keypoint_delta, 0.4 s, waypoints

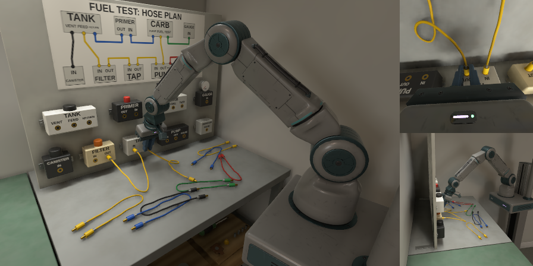R -200 427 887, -26 92 30, -76 0 -65, 13. Camera 509, 2 37 93, 100 -4 0

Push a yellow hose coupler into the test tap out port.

R502502499487499495506499511
